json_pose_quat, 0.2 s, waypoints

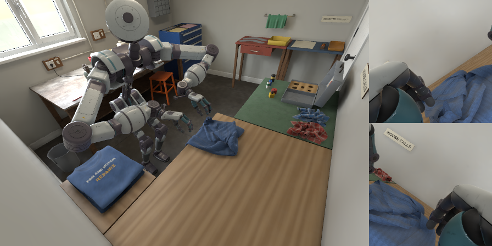R 605 -102 74, 57 8 -82, 81 13 58, 51, tips 21 22 153, 30 94 155, 5 94 155. L 609 106 76, 58 -8 -81, -81 9 -58, 52, tips 21 -22 154, 30 -94 155, 5 -94 155. Base. Camera 1135 -730 797, -51 59 -63, 80 60 -8
{"right": {"position": [0.605, -0.102, 0.074], "rotation": [0.200, 0.619, 0.724, 0.228], "gripper": 0.051, "thumb": [0.021, 0.022, 0.153], "index": [0.030, 0.094, 0.155], "middle": [0.005, 0.094, 0.155]}, "left": {"position": [0.609, 0.106, 0.076], "rotation": [0.201, -0.633, 0.711, -0.232], "gripper": 0.052, "thumb": [0.021, -0.022, 0.154], "index": [0.030, -0.094, 0.155], "middle": [0.005, -0.094, 0.155]}, "base": [0.000, 0.000, 0.000]}

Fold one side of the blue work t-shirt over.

{"right": {"position": [0.617, -0.090, 0.093], "rotation": [0.168, 0.583, 0.766, 0.211], "gripper": 0.052}, "left": {"position": [0.610, 0.118, 0.095], "rotation": [0.182, -0.627, 0.726, -0.217], "index": [0.030, -0.093, 0.155]}}
